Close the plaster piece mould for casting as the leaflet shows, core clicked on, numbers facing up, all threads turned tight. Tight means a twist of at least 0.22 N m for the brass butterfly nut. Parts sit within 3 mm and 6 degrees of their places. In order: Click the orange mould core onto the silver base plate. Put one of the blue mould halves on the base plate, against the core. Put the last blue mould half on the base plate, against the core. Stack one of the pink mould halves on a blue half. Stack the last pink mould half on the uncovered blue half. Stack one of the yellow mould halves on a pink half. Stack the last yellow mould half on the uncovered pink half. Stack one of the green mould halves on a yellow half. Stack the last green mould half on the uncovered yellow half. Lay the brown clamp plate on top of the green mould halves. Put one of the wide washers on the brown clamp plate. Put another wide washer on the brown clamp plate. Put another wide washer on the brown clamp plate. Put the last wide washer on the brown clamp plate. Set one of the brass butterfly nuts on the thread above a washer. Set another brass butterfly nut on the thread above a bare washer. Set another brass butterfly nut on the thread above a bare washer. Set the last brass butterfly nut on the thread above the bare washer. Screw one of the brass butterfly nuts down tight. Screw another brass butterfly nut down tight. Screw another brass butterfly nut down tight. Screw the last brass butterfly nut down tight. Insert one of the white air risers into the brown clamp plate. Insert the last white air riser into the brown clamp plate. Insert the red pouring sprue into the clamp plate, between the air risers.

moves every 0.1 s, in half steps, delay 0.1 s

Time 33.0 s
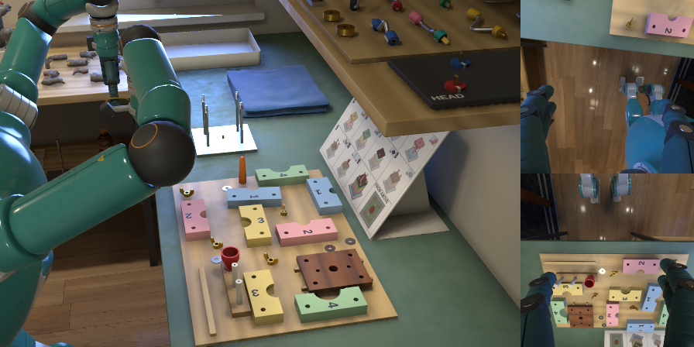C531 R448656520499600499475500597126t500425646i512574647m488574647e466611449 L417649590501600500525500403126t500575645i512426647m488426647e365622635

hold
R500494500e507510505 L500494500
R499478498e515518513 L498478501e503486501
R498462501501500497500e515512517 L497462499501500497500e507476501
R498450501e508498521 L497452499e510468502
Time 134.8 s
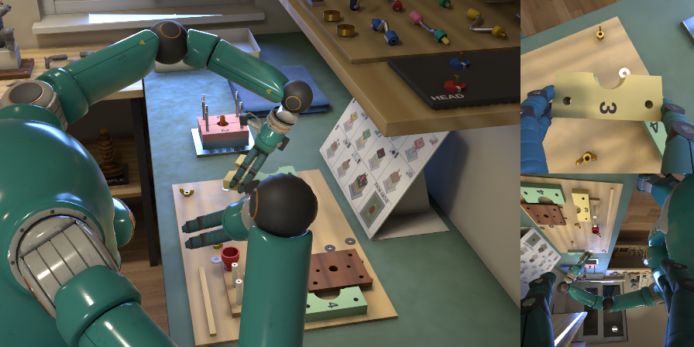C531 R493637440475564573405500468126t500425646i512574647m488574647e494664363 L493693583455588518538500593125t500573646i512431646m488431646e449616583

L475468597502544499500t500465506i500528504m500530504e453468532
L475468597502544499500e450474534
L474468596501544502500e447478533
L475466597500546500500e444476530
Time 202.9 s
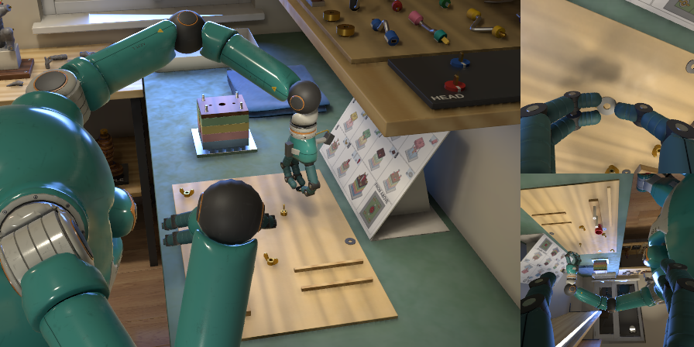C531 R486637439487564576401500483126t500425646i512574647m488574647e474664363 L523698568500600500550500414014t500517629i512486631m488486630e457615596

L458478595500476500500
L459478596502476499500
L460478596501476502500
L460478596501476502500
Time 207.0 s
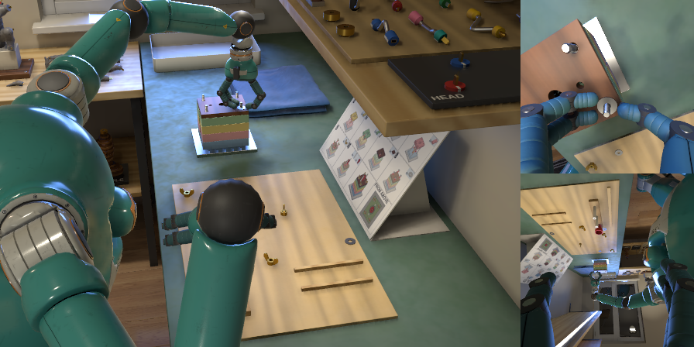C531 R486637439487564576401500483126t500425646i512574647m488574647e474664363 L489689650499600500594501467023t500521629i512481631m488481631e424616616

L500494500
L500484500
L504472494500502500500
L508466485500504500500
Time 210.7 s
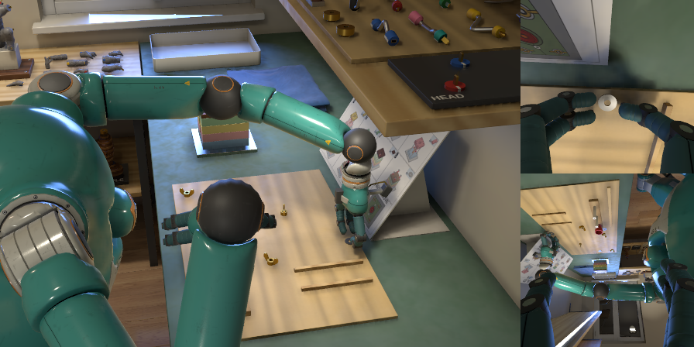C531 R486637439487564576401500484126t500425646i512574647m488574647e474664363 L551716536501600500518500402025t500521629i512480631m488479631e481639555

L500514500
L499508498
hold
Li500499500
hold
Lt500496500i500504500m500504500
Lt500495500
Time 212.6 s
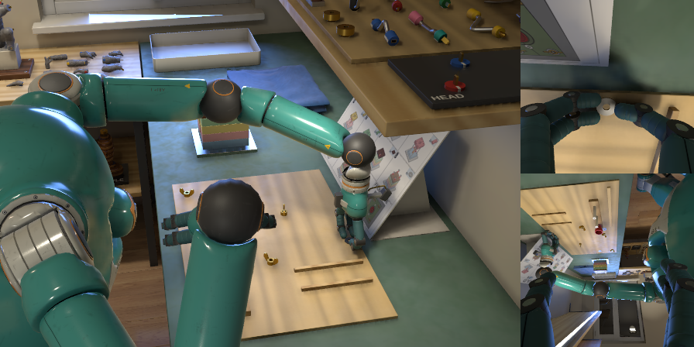C531 R486637439487564576401500483126t500425646i512574647m488574647e474664363 L551717536501600500518500402015t500517629i512485630m488485630e481640555

L500486500
L500480500
L497476504
L492466520501496502500
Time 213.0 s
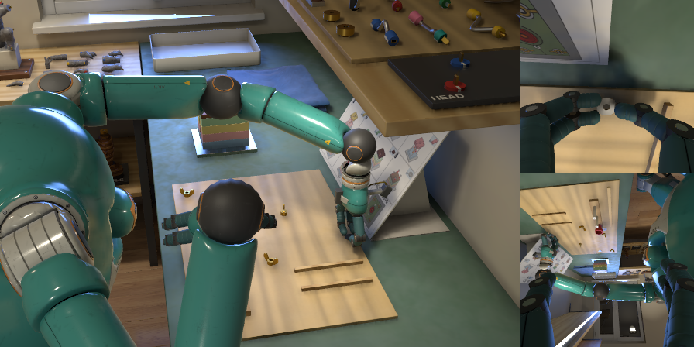C531 R486637439487564576401500483126t500425646i512574647m488574647e474664363 L551713536501600500518500402014t500517629i512485630m488485630e481637557

L485460537501492502500
L476460559500488500500
L468460576498484501500
L466462588498482501500
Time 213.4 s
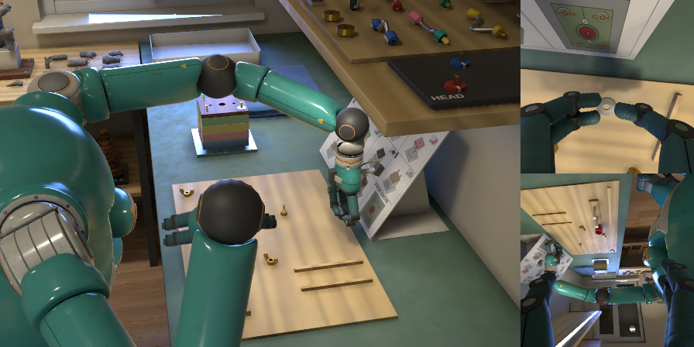C531 R486637439487564576401500483126t500425646i512574647m488574647e474664363 L546704549500600500527500404014t500517629i512485630m488485630e476628570

L461468593498480501500
L460470596501480502500
L462470595501482502500
L462470595500482500500
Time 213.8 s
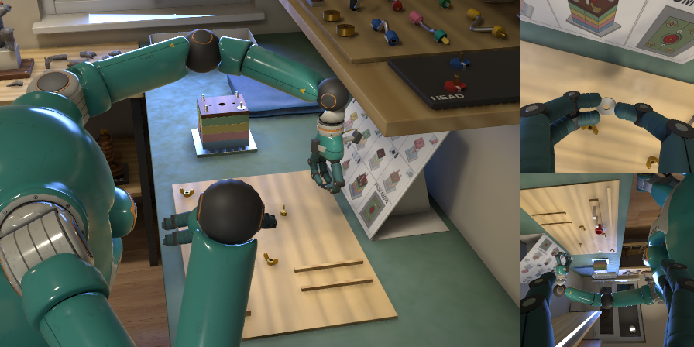C531 R486637439487564576401500484126t500425646i512574647m488574647e474664363 L538697570500600500541500409014t500517629i512485630m488485630e467622587

L460470596498480501500e452474553
L461470597499480503500
L461470597501480502500
L460472596501480502500
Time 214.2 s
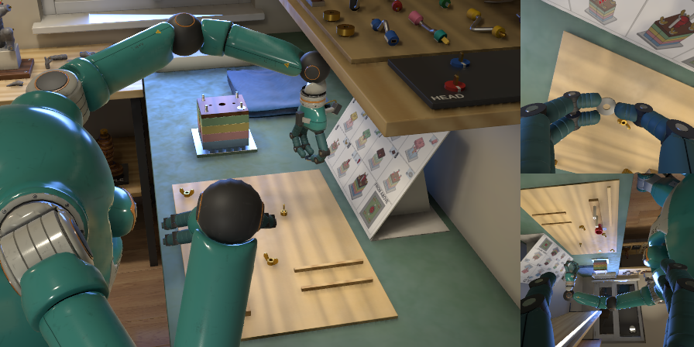C531 R486637439487564576401500484126t500425646i512574647m488574647e474664363 L529690591500600500554500416014t500517629i512485630m488485630e456617598

L462470595500480500500
L462470595500482500500
L463470592501482502500
L467474581501484502500
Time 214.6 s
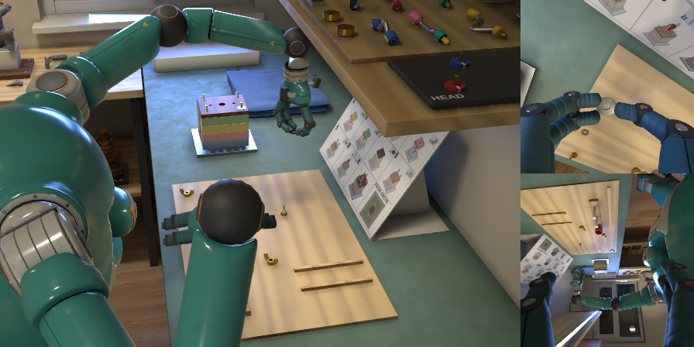C531 R486637439487564576401500484126t500425646i512574647m488574647e474664363 L521684612500600500566500425014t500517629i512485630m488485630e447616605

L473478567500486500500
L481486547500490500500
L489492528500494500500
L495496512
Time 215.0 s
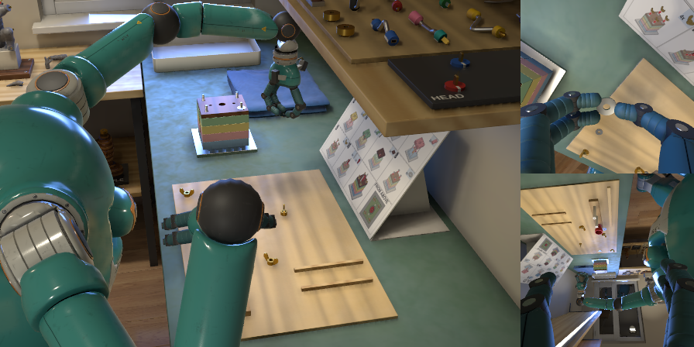C531 R486637439487564576401500484126t500425646i512574647m488574647e474664363 L516680623500600499572499430014t500517629i512485630m488485630e443616607

hold
hold
hold
B500502502
B501507507
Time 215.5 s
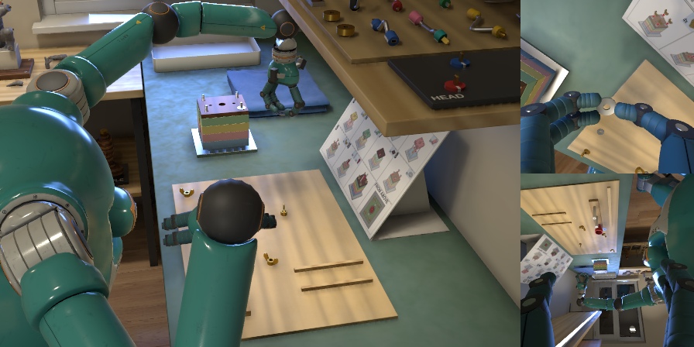C531 R486637439487564576401500483126t500425646i512574647m488574647e474664363 L516680624500600499572500430014t500517629i512485630m488485630e443615607

B502515515
B503523522
L499504507 B503528528
B503531531
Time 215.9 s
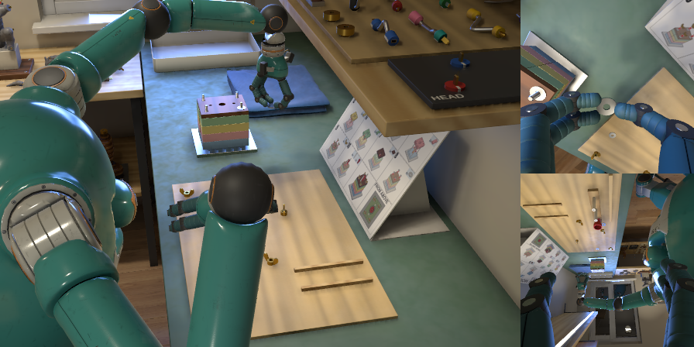C531 R487637454482564575403500477126t500425646i512574647m488574647e480664377 L505680640500600499576500435014t500517629i512485630m488485630e433615619

B504531531
B504529529
B503525525
B502519519
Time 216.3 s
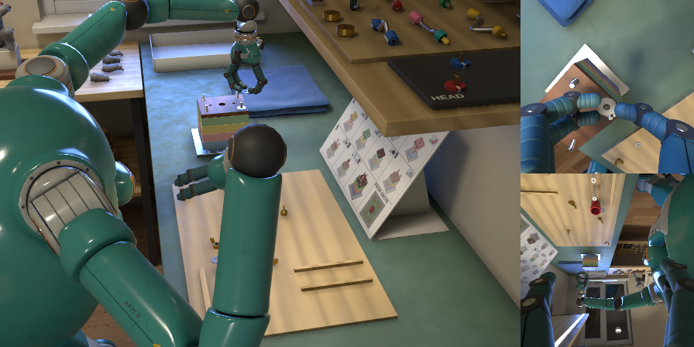C531 R487637476476564573405500469126t500425646i512574647m488574647e487664398 L488680662500600499582500442014t500517629i512485630m488485630e419616634

B501512512
hold
hold
hold
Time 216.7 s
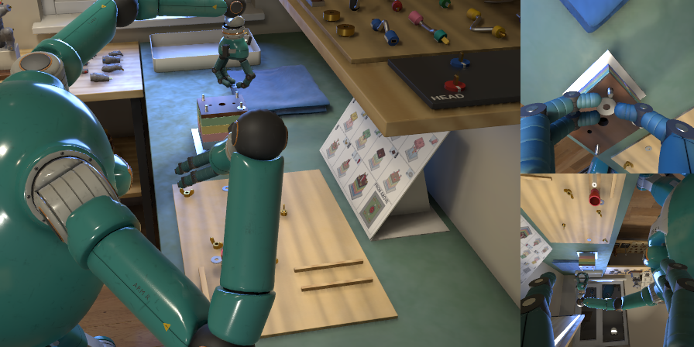C531 R486637480474564572406500467126t500425646i512574647m488574647e488664403 L484680667500600499583500444014t500517629i512485630m488485630e415616638

hold
hold
hold
hold
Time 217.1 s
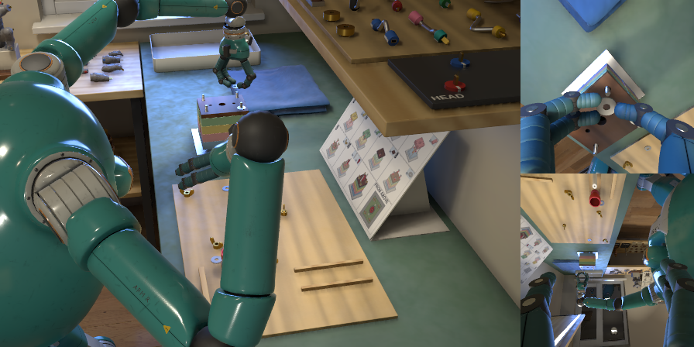C531 R486637480474564572406500467126t500425646i512574647m488574647e488664403 L484680666500600499583500444014t500517629i512485630m488485630e415616638

hold
L504506503
L505512506
L505516506
L504516504
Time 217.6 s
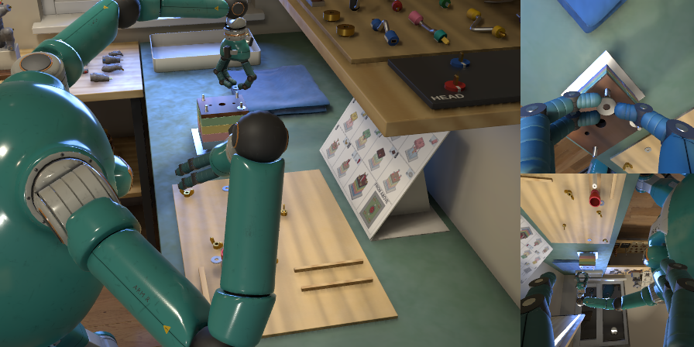C531 R486637480474564572406500467126t500425646i512574647m488574647e488664403 L485682667500600499583500444014t500517629i512485630m488485630e417617637

L503516501
L502516499
L500516500t500496498i500501501
L500518500
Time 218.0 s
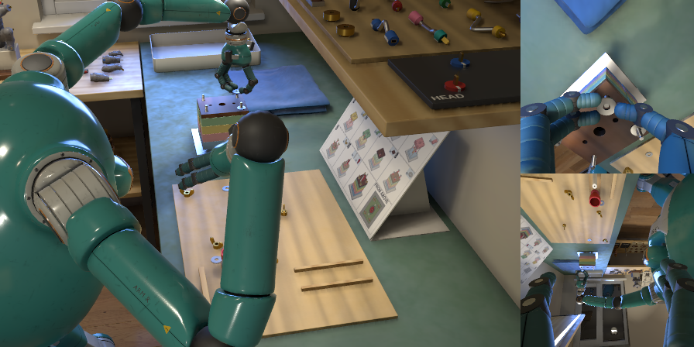C531 R486637480474564573406500467126t500425646i512574647m488574647e488664403 L485685668500600499583500444014t500517629i512485630m488485630e417619637

L500518500
L500514500i500503499
hold
Lt500498499
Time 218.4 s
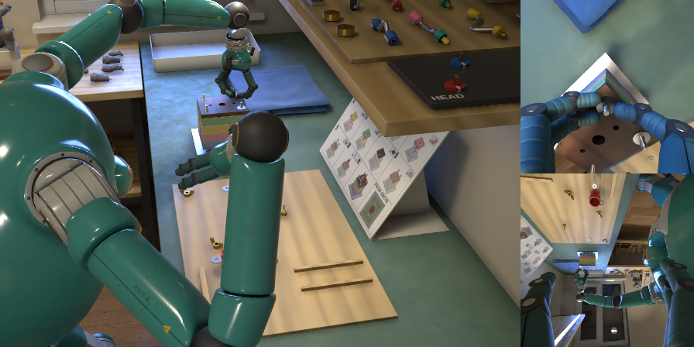C531 R486637480474564573406500467126t500425646i512574647m488574647e488664403 L485689668500600499583500444014t500516629i512485632m488485631e417620638

hold
hold
Lt500499499i500501499m500501499
Lt500499500i500499500m500499500
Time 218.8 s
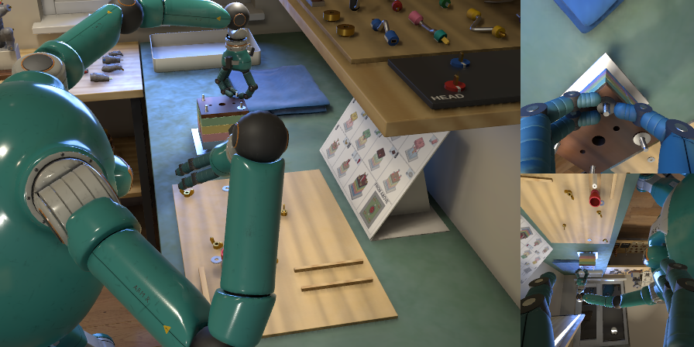C531 R486637480474564573406500467126t500425646i512574647m488574647e488664403 L485689668500600499583500444014t500516629i512485632m488485630e417620638

Lt500501500i500498500m500498500
Lt500503500i500497500m500497500
Lt500505500i500495500m500496500
hold
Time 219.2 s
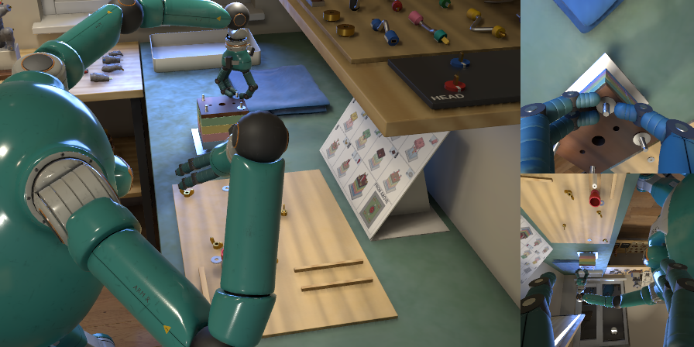C531 R486637480474564573406500467126t500425646i512574647m488574647e488664403 L485689668500600499583500444018t500518629i512483631m488483630e417620638

Lt500502500
hold
L500494500
L500484500
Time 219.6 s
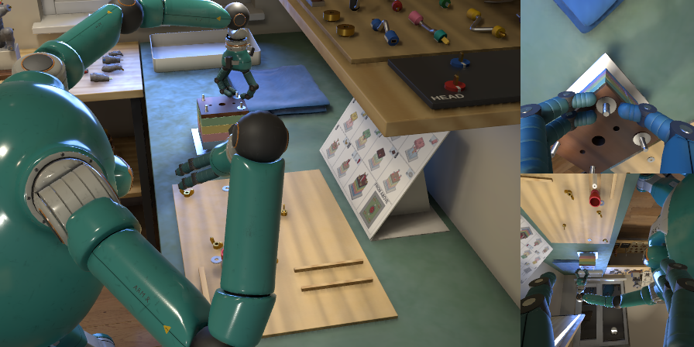C531 R486637480474564573406500467126t500425646i512574647m488574647e488664403 L485688668500600499583500444023t500521629i512480631m488481631e417620638

L499472494500502500500
L499464480500506500500
L497468459500512500500t500501500m500499500
L497482435500518500500i500500499
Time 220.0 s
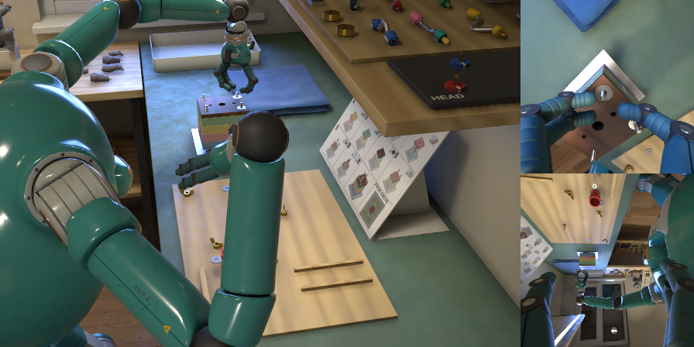C531 R486637480474564573406500467126t500425646i512574647m488574647e488664403 L485682663500600499580500440024t500521629i512480631m488481631e415616638

L497502417500524500500
L495518404500528500500
L495526395498532501500e488492504
L494528394498532501500e498492501
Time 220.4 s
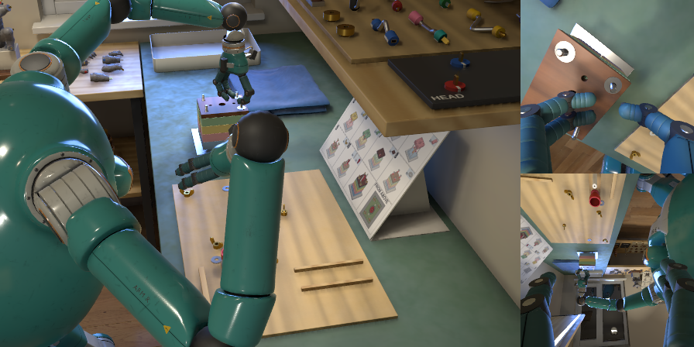C531 R486637480474564573406500467126t500425646i512574647m488574647e488664403 L484684642500600500565500424025t500522629i512480630m488480631e410613639

L494528394498530501500e506496499
L494530394498530501500e513500498
L495526395499532498500e520502495
L495526395499532498500e527500491
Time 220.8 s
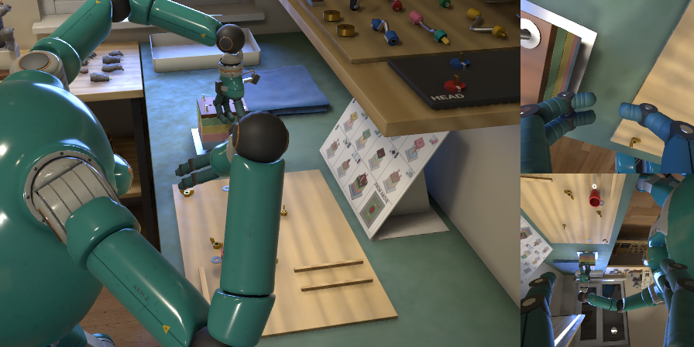C531 R486637480474564572406500467126t500425646i512574647m488574647e488664403 L483691619500600500546500411025t500522629i512480630m488480631e412613638

L494530398498530501500e536504487
L494532402498528501500e539508485
L496542415500526500500e541512484
L496556433500520500500
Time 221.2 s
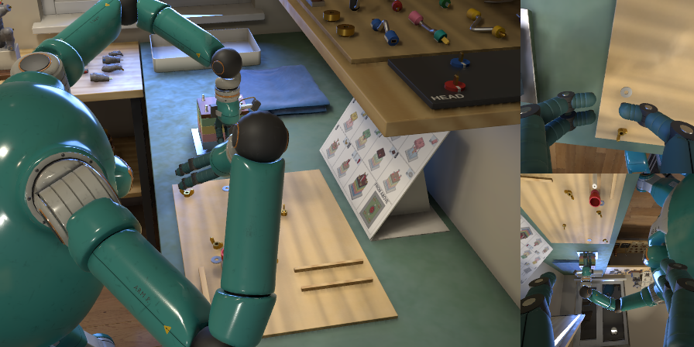C531 R486636480474564573406500467126t500425646i512574647m488574647e488664403 L482698598500600501525500403025t500522629i512480630m488480631e421614635

L497566457498512501500
L498564479497506499500
L498554492499502498500
L499536498
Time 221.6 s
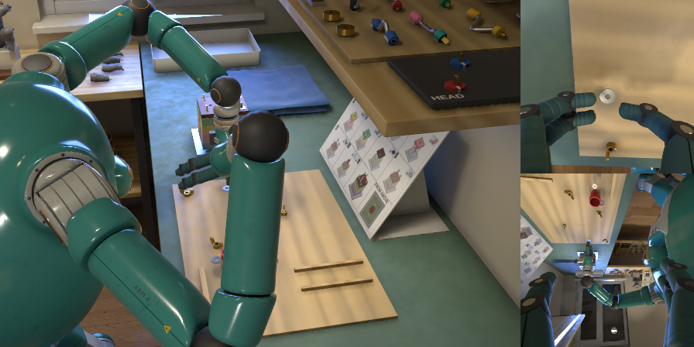C531 R486637480474564572406500467126t500425646i512574647m488574647e488664403 L481712591500600500519500402025t500522629i512480630m488480631e427621633

L500518500
hold
hold
hold
L498506501
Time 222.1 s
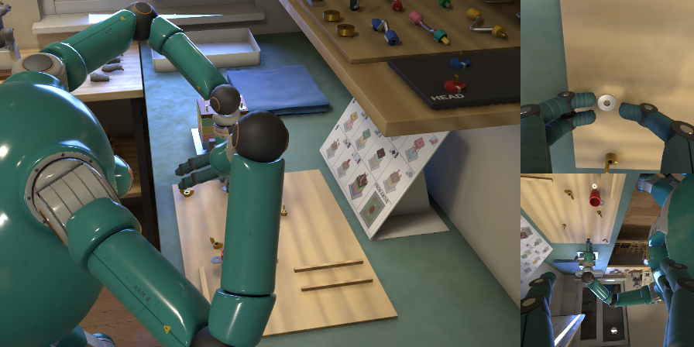C531 R486637480474564573406500467126t500425646i512574647m488574647e488664403 L481714591500600500519500402025t500522629i512480630m488480631e428623633

L496514502501502502500
L496516502
L500514500500500500500
hold
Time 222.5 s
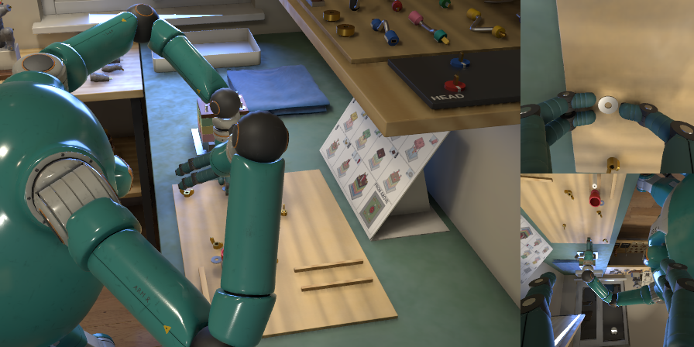C531 R486637480474564573406500467126t500425646i512574647m488574647e488664403 L481717591499600500518500402025t500522629i512480630m488480630e428624633

hold
hold
Lt500495500i500504500m500505500
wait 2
Lt500497501i500504501m500504501
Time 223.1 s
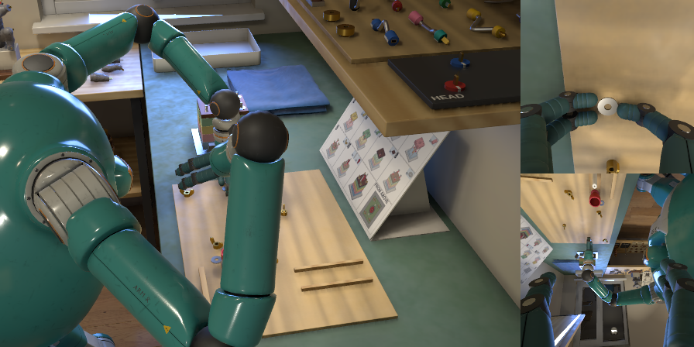C531 R486637480474564573406500467126t500425646i512574647m488574647e488664403 L481717591500600500518500402017t500518629i512483630m488484630e428624633

Lt500501501i500504501m500502501
Lt500503500i500504500m500499500
Lt500500499i500500499m500501499
Lt500497499i500502499m500503499
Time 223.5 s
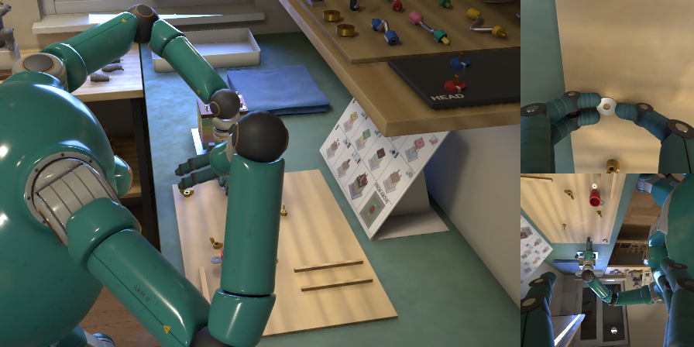C531 R486637480474564572406500467126t500425646i512574647m488574647e488664403 L481717591500600500518500402016t500518629i512486630m488485630e428624633

Lt500496499
hold
Lm500504499
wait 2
L500494500
L500488500
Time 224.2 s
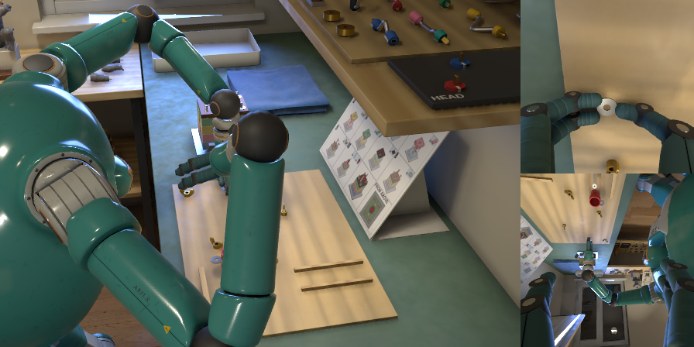C531 R486637480474564573406500467126t500425646i512574647m488574647e488664403 L481717591500600500518500402015t500518629i512486630m488485631e428624633

L500482500
L500478500
L500466500
L501450502
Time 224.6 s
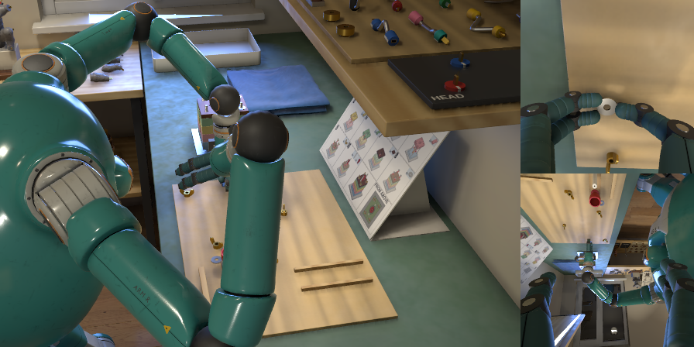C531 R486637480474564573406500467126t500425646i512574647m488574647e488664403 L481713591500600500518500402015t500518630i512486630m488485631e427621633

L498436510500496500500
L495428518500492500500
L489434537500484500500
L484446553500476500500e453470517
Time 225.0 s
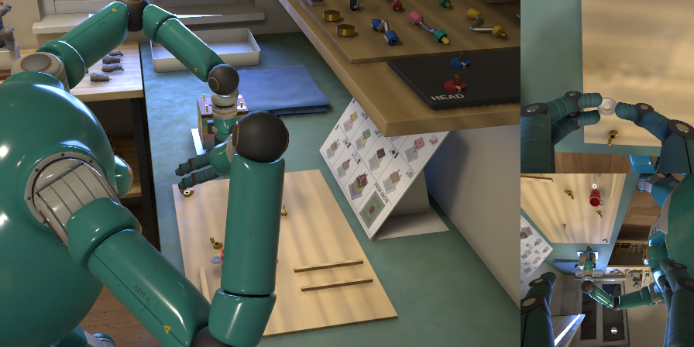C531 R486637480474564573406500467126t500425646i512574647m488574647e488664403 L480698594500600500523500403015t500518630i512486630m488485631e420615636

L481458570500470500500e444476517
L478468582501466502500
L475472588501462502500
L475472588500462500500
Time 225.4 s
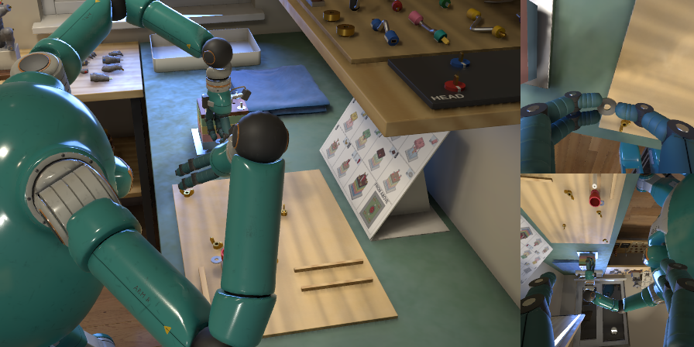C531 R486637480474564573406500467126t500425646i512574647m488574647e488664403 L475690611500600500545500411015t500518630i512486630m488485631e407611639

L475472588500462500500
L476474590500462500500
L476474590501462502500e458494505
L475474588501462502500e465490502
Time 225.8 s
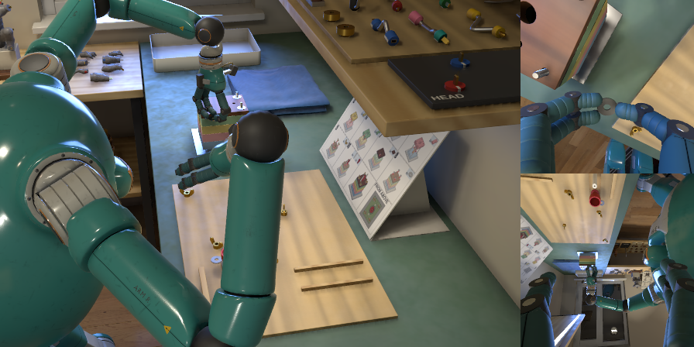C531 R486637480474564573406500467126t500425646i512574647m488574647e488664403 L469683631500600499569499428015t500518630i512486630m488485631e395611642

L475474588503462501500
L475476588502462499500
L478480582500464500500
L480490572501468502500
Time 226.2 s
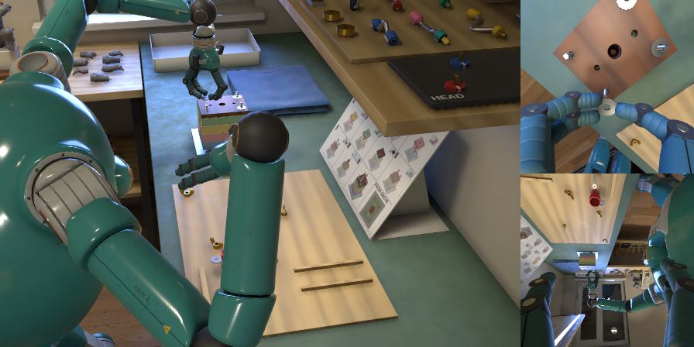C531 R486637480474564573406500467126t500425646i512574647m488574647e488664403 L464678650500600500587499451015t500518630i512486630m488485631e389610642

L486502556503476501500
L489510541502484499500
L494514523500490500500
L497514508
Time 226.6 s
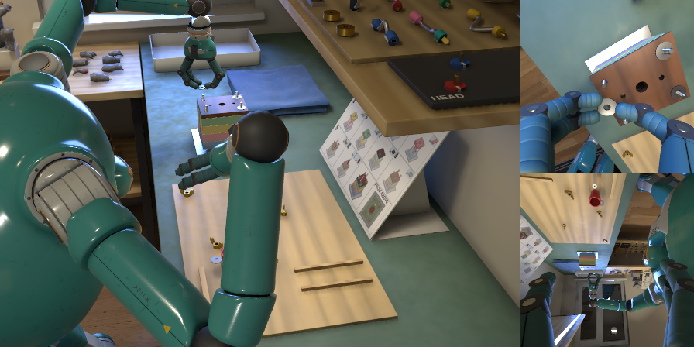C531 R486637480474564573406500467126t500425646i512574647m488574647e488664403 L461678661500600500594500466015t500518630i512486630m488485631e389612642

L500510500
L500504500
L500500500502500499500
hold
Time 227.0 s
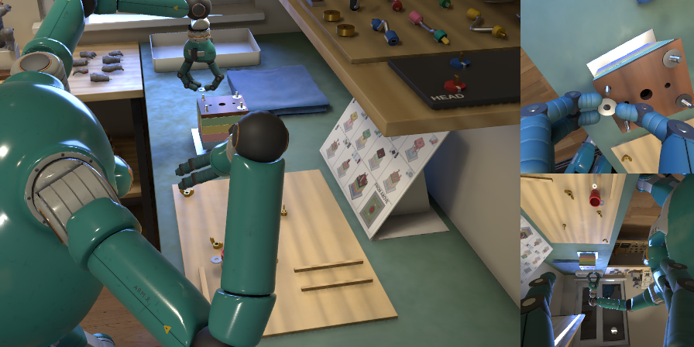C531 R486637480474564573406500467126t500425646i512574647m488574647e488664403 L461680662500600500594500467015t500518630i512486630m488485631e389612642

hold
L503506505
L503512510
L503514510
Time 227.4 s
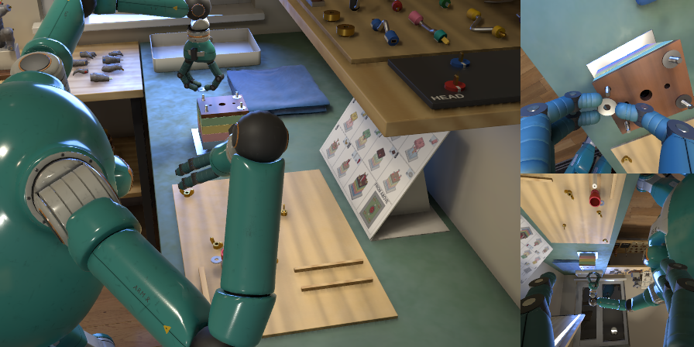C531 R486637480474564573406500467126t500425646i512574647m488574647e488664403 L461681662500600500594500467015t500518630i512486630m488485631e389612643

L504514507
L504516503
L500516500
L500518500
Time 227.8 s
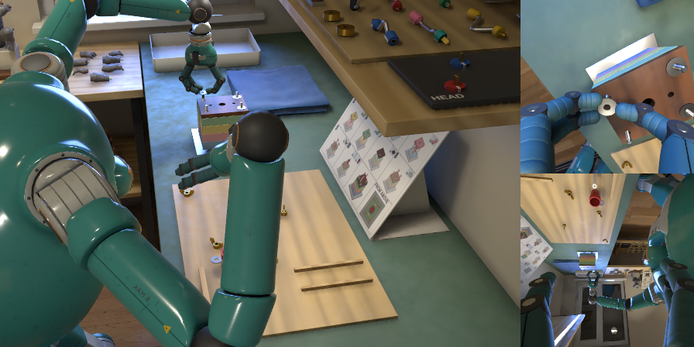C531 R486637480474564573406500467126t500425646i512574647m488574647e488664403 L462684664500600500594500467015t500518630i512486630m488485631e390613643

L500520500
L500516500
L500512500
L500508500
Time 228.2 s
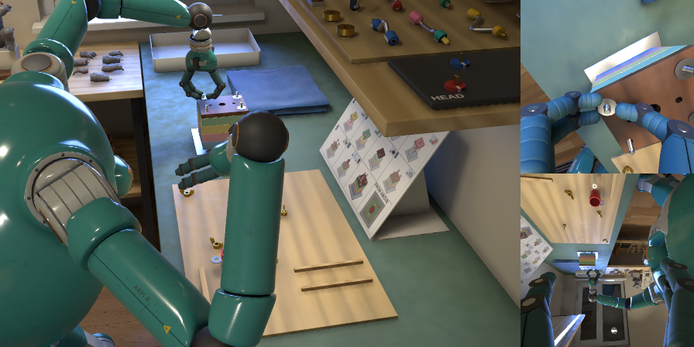C531 R486637480474564572406500467126t500425646i512574647m488574647e488664403 L462688664500600500594500467015t500518630i512486630m488485631e391614643

hold
hold
hold
Lt500498499i500501500m500502499
Lt500500501i500501500m500501500
